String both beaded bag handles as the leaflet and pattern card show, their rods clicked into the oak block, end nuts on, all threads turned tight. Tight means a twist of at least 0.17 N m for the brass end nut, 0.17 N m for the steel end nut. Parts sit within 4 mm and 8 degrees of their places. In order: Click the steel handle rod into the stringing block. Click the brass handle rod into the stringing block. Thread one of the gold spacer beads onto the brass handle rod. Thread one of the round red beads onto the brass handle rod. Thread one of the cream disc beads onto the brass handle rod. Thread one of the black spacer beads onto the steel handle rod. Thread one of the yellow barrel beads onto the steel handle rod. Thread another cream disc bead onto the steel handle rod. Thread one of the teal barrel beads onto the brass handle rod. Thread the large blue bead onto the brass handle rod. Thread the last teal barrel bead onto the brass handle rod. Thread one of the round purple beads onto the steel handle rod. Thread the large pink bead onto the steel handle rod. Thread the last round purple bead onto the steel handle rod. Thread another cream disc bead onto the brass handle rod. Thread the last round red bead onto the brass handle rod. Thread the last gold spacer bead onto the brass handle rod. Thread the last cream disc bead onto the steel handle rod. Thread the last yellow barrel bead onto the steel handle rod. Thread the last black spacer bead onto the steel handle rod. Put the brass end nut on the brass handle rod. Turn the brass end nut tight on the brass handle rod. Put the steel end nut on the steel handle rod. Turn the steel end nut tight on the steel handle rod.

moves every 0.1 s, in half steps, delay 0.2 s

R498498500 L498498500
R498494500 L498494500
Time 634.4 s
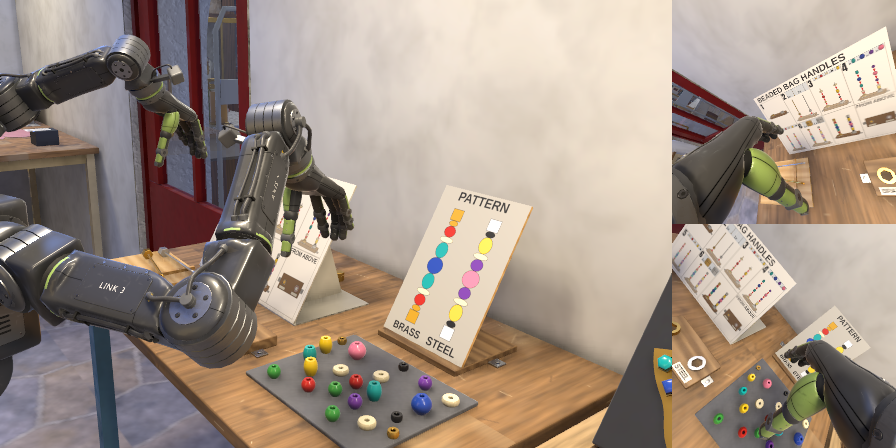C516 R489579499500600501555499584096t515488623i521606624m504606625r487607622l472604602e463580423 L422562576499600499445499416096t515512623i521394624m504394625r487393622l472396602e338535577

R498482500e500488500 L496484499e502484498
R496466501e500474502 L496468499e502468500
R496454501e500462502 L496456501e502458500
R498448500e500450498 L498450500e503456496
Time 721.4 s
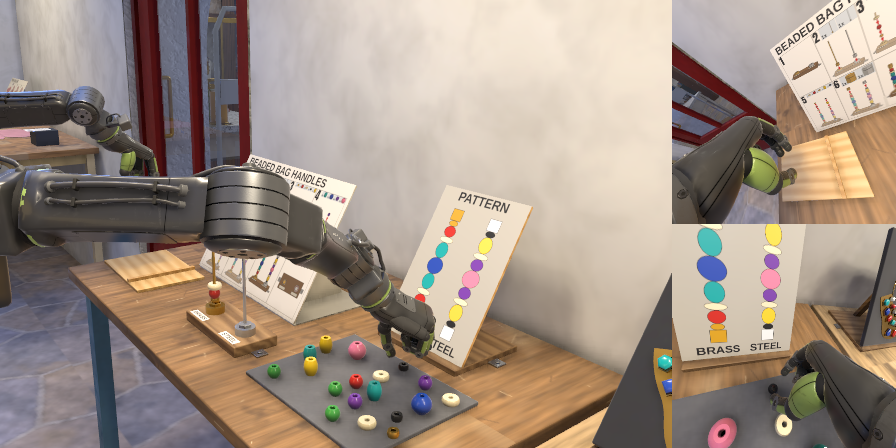C516 R530626497499595531600500501018t515524624i515570625m506544573r490540565l479540558e475547419 L390587609500600500440500420025t515473625i523433625m506434626r490460566l479461560e298542582

R498514502t500502500i500499500m500500499r500500499l500500499
R498508500t500501500m500500501r500500501l500500501
R500502498t500498500r500500501
hold
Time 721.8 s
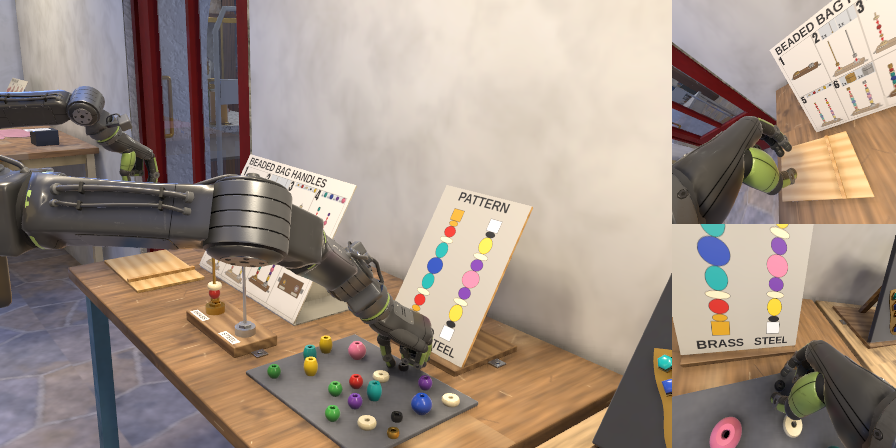C516 R530631498499595531600500501015t515526624i515569625m507543573r490540565l479539559e475550422 L390587609500600500440500420025t515473625i523433625m506434626r490460566l479461560e297542582

Rt499497500
hold
Rt499502500i500499500r500500499
R497500496t500503500i500498500m500500498r500500498l500500498
R497498494m500500497r500500497
R499502494t500503500i500498500r500500497l500500497
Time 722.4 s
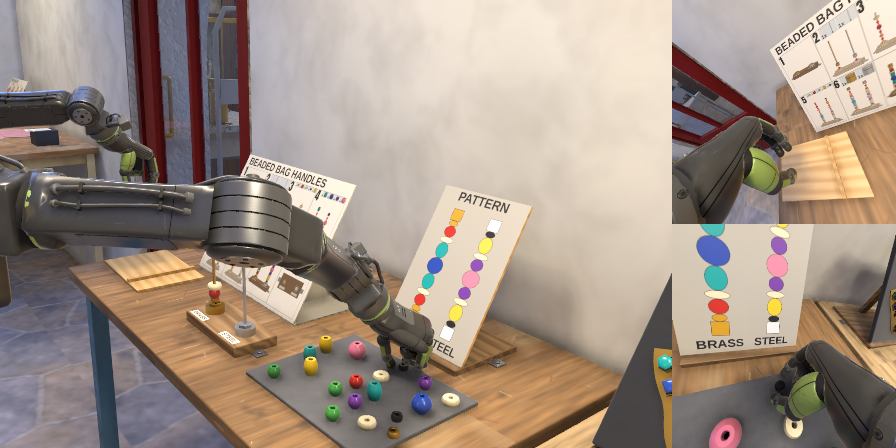C516 R530632498500595531600500501015t515525624i515569625m507543574r490540566l479539560e475551422 L390587609500600500440500420025t515473625i523433625m506434626r490460566l479461560e298542582

R500504498i500498500m500500497
R500504498t499503500r500501498
Ri500498500m500501498l501500499
Rt500503500
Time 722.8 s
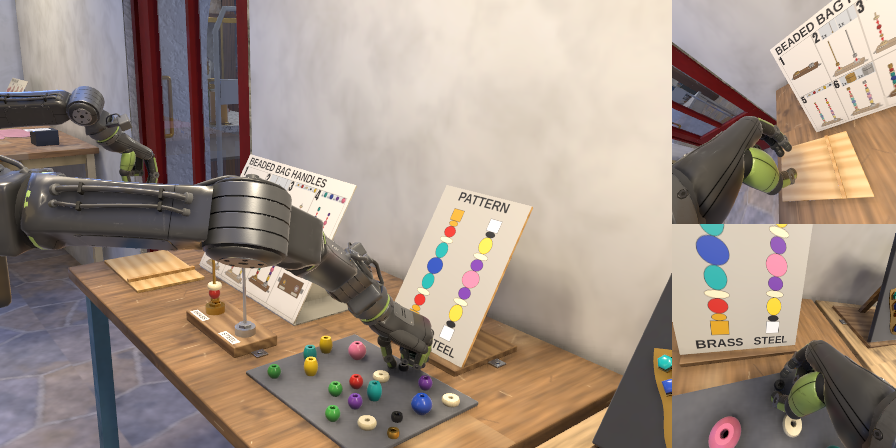C516 R530632498500595531600500501012t516528624i515566625m507543571r490540562l478540556e475551421 L390587609500600500440500420025t515473625i523433625m506434626r490460566l479461560e298542582

Rt500504499i500498500
hold
Rt500504499i500498500
hold
Rt499502500
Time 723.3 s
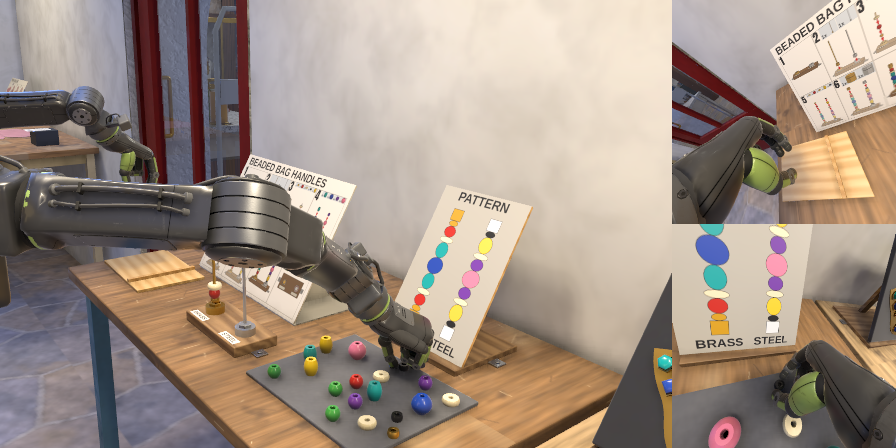C516 R530632498500595531600500501007t516531624i516563625m507544569r490541561l479540556e475551421 L390587609500600500440500420025t515473625i523433625m506434626r490460566l479461560e298542582

Rt499502500i500499500
R496500499t499503500i500498500r500500499l500501499
R498498498i500497499m500500499
Rt500503499
Rt500503499i500497499
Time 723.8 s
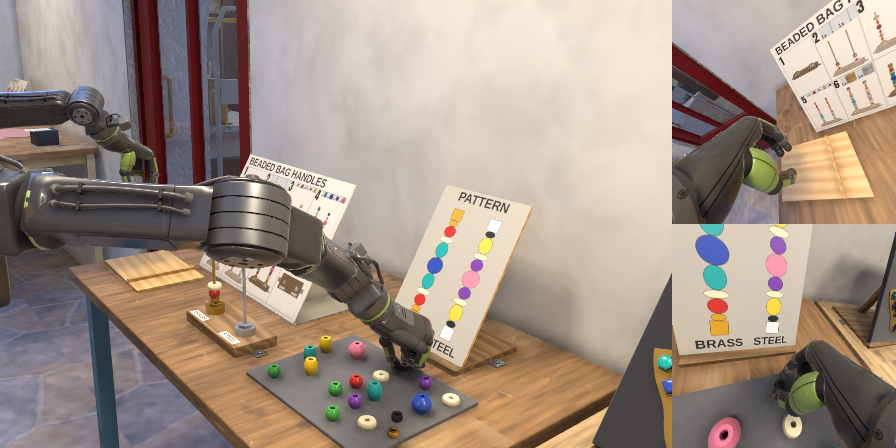C516 R530632498500595531600500501005t516533624i516563625m507544569r490541561l479540555e475551421 L390587609500600500440500420025t515473625i523433625m506434626r490460566l479461560e298542582

hold
Ri500498500
Rt500502500
hold
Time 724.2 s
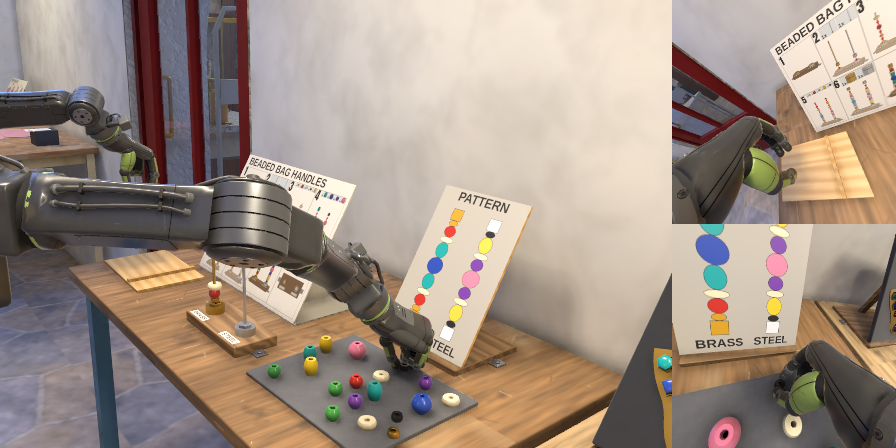C516 R530632498500595531600500501004t516534624i515562625m507544568r490541560l479541555e475551421 L390587609500600500440500420025t515473625i523433625m506434626r490460566l479461560e298542582

R498498498
R498496498
R498492498m500500501
R500484498r500500501l500499501
R500480500t500501500i500499500m500500502
R498486500r500500502
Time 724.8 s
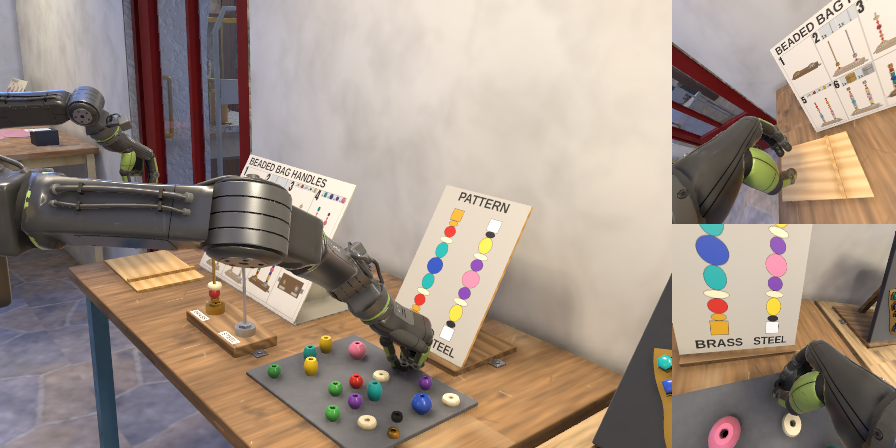C516 R530631498500595531600500501004t515534624i515562625m507544568r490541560l479541555e475550421 L390587609500600500440500420025t515473625i523433625m506434626r490460566l479461560e297542582

Rl501500501
Rm499500501
Ri500498500
R498496498t499502500
